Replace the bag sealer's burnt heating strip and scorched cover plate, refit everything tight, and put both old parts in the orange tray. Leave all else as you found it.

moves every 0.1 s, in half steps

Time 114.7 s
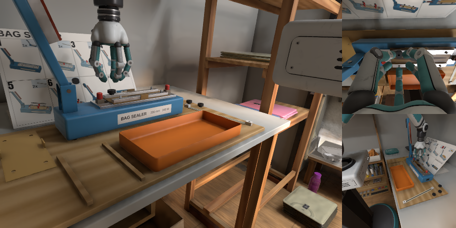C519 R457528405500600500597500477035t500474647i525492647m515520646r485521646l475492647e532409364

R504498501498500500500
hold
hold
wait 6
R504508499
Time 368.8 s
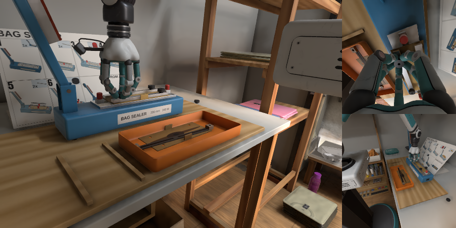C519 R466538394500600500561500579019t500483645i517494645m510514645r489514645l483495646e533406361

R502498500500608500500
R502500500500608500500t500508496i489505494m494492495r507491494l512501494
R502500500500608500500t500503499i495502498m497496498r503496498l505500498
R502498500502608500500t500499500i500499500m500499500r501500500l499500500
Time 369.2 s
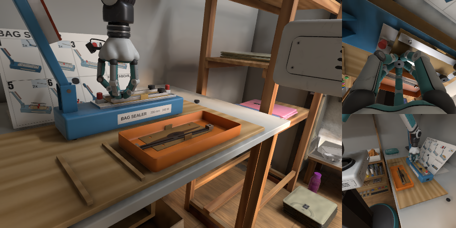C519 R466538394500600499599500512019t500483645i517494645m510514646r489514646l483495646e533407361

R502500500502580500500m500501500r500501500
R502500500500536500500t500499500i501500500m500501500
R502500500500482502500t500499500r499500500l500499500
R504500499500430502500t500498500i502500500m500502500r498501500l498498500
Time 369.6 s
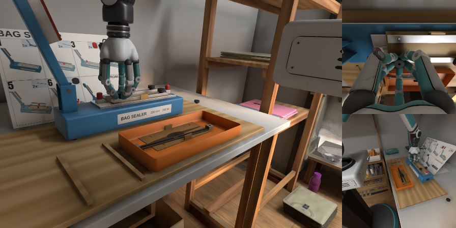C519 R465538394500600500599500483022t500482646i519494646m511516646r489516646l482495646e533406361

R504498499500400500500t500495500i505498500m503504500r496504500l494497500
R502498501500392500500t500494500i506498500m505505500r496506500
R502496501500392500500m504504500r498504500
R504496499500392500500t500497501l498499501
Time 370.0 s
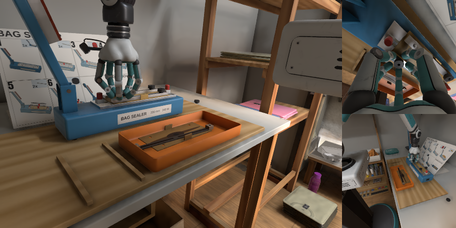C519 R465538395500600500583500556034t500476646i524492646m515520646r485520646l477492646e533406361

R504496499500392500500i501500501
R504498499498394500500r500500501l499500501
R502498500498394500500
R502498501500392500500
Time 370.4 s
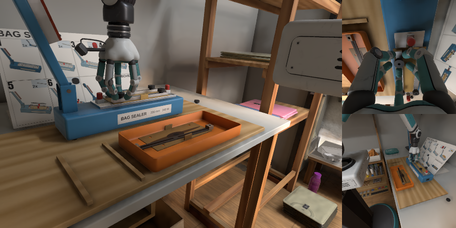C519 R466538394500600500519500598036t500474647i525492647m515521646r485521647l475492647e533406361

R502498500500392500500
R504498499500392500500
R504498499500392500500
R502496500500392500500
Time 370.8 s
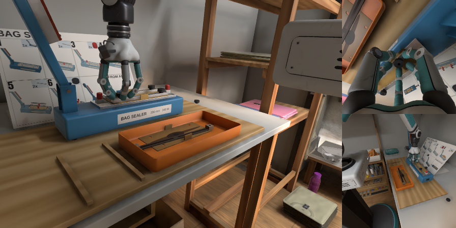C519 R466538394500600500443500582036t500474647i525492647m515521646r485521647l475492647e533406361

R502496500500392500500
R502498500500394500500
R504498499500394500500
R504498499498392500500
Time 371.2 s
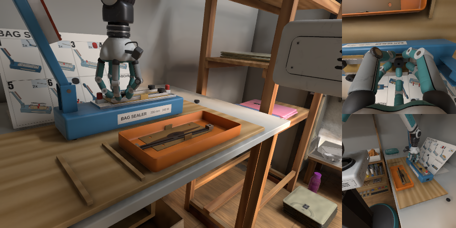C519 R466538394500600500401500517036t500474647i525492647m515521646r485521647l475492647e533406361

R504496501498392500500
R502498501500392500500
R502498500500392502500
R502498500500392500500
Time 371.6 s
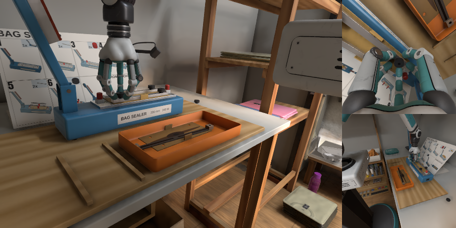C519 R466538394500600500419500441036t500474647i525492647m515521646r485521647l475492647e533406361

R504496499500394500500
R504498499500394500500
R504498499500392502500
R502498500500392500500
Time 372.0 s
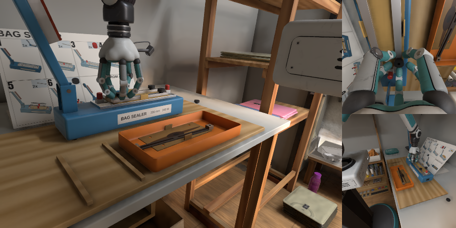C519 R466538394500600500485500401036t500474647i525492647m515521646r485521647l475492647e533406361

R502496500500392500500
R502498500500392500500t500503500i497501500m499499501r502497500l503501500
R504498499500392502500t500505500i495502500m497496501r503495500l505502500
R504498499500406500500t500505500m495493500r503495500l506502500
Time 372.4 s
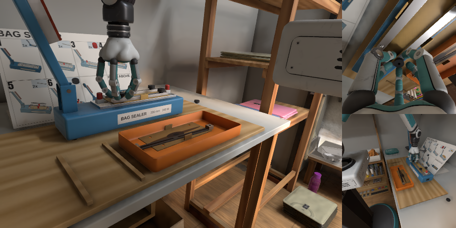C519 R466538394500600500560500420032t500477647i523493647m515521647r486519647l477493647e533406361

R502496501500446500500t500505500i495502500m497495500r504495500l506502500
Rt500505500i495502500m496495500r503496500l506502500
Rt500501500i497501499m499498499r502498499l503501499
R504498499500500500500t500504497i494502496m496494496r505494495l507502496
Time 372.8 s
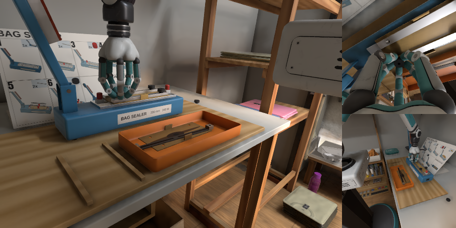C519 R466538395500600500577500437022t500481647i518494647m511516647r489516648l482495648e533406361

Rt500507496i490503494m493490493r507490493l511503493
R504498499500512500500t500507496i491503495m494492494l510503494
R502496500500554502500i492503496m495493495
R502496500500590502500
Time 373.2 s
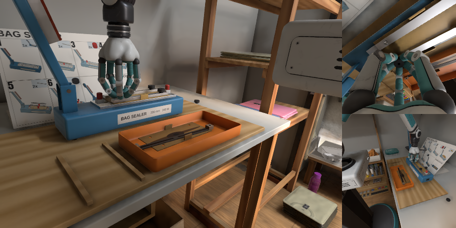C519 R466538394500600500566500425020t500482646i517494646m511514646r490515646l484495646e533406361

R504496499500606500500m494492496
R504496499500608500500t500508495i489504494m492491494r506488493l512503493
R504496499500608500500t500509495i488505493m492489493r507487492l513504492
R502496501500608500500
